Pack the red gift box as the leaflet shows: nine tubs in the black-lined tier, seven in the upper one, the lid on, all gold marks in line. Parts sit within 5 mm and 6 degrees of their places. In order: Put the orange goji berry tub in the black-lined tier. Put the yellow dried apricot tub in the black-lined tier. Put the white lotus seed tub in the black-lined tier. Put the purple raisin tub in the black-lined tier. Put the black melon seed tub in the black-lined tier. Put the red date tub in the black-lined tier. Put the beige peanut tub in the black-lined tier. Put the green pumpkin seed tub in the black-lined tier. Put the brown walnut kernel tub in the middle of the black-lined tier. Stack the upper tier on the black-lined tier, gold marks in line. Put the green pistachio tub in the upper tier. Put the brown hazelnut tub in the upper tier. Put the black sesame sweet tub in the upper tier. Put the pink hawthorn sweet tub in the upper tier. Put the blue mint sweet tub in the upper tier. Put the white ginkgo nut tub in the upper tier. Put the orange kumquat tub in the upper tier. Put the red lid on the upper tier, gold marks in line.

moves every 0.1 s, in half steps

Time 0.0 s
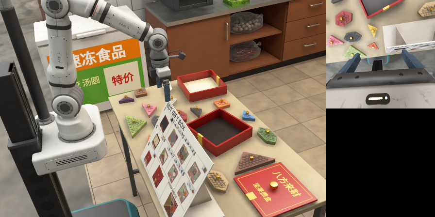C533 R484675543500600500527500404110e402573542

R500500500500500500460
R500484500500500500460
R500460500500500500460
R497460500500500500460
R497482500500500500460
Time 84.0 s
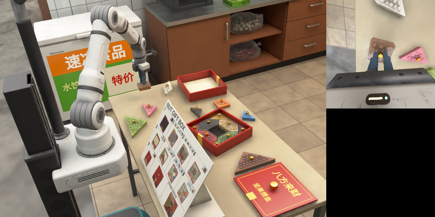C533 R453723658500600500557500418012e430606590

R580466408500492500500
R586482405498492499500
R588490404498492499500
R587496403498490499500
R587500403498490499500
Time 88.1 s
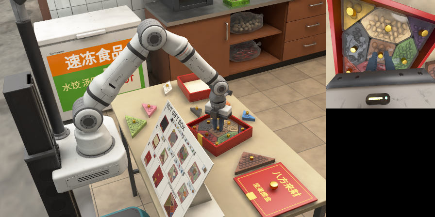C533 R542737558500600500581500441022e480610543

hold
R499480502
R499450502
R491430524500494500507
R478430562500484500500
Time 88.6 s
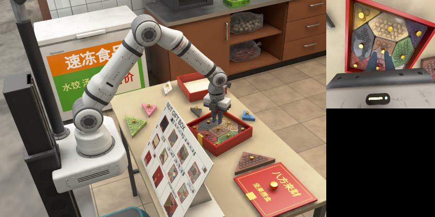C533 R541728560500600500582500442018e475606543

R467446594500476500500
R462466611500472500500
R461484615500468500500
R461494618500464500500
R460498619500462500500
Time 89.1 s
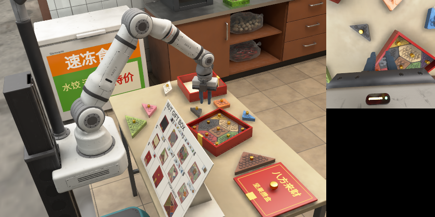C533 R531719589500600499594500467025e466603555

R458500618502462501500
R458500618502462501500
R460500619500462500500
R458500618500464500500
R458500618502466501500
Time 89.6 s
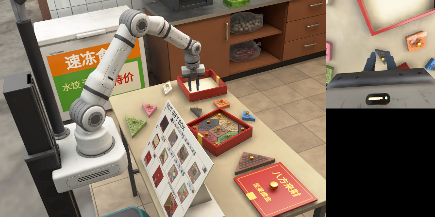C533 R519719624500600499600500505025e462608571

R459502616502468501500
R461506615503472500500
R466510599503478500500
R475514572500484500500
R485514544500490500500
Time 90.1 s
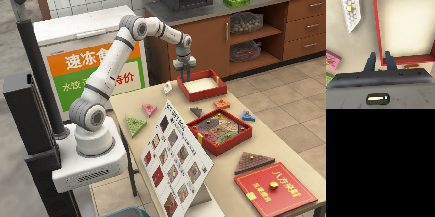C533 R510722650500600499596500527025e459618586

R493508518
hold
hold
hold
R500528500
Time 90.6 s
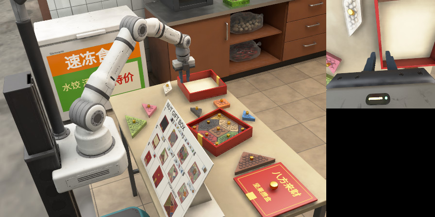C533 R510723651500600499596500527025e459619588

R500554497
R500564497501502498500
R500554497
R498540499
R500526500
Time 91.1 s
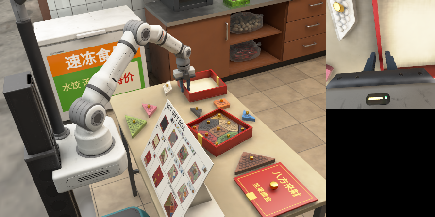C533 R510737650501600500596499527025e461625591

R502512501
R500502500
hold
R500498500500500500474
R500498500
hold
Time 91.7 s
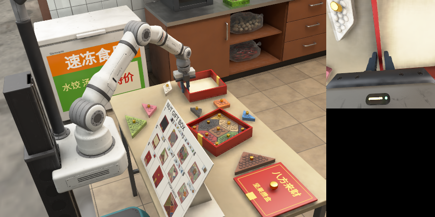C533 R510738650501600500596499527013e462626591

hold
hold
hold
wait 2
R500466500
R504432495500504500500
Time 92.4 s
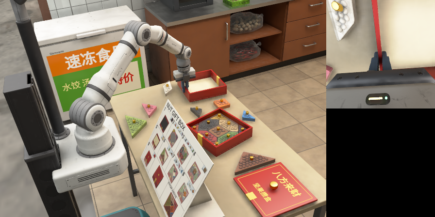C533 R510736650499600499596501527008e461625591

R517410475503522497500
R530412450503544497500
R543430432503564497500
R550454422501574498500
R552474421501578498500
